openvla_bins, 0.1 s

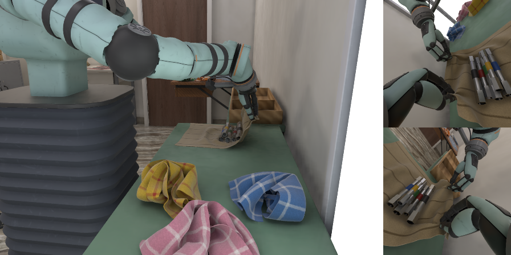R 171 -31 826, 23 94 26, 39 -34 85, 0, tips 13 38 102, 17 47 105, 4 47 104. L 187 -70 953, 23 94 23, -31 -15 94, 0, tips 12 -38 102, 18 -47 105, 4 -47 104. Base. Camera 297, -1 -96 -29

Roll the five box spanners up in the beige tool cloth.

125 127 128 128 130 125 0 128 128 128 128 128 128 128 128 128 124 126 128 127 129 124 0 128 128 128 128 128 128 128 128 128 128 128 128
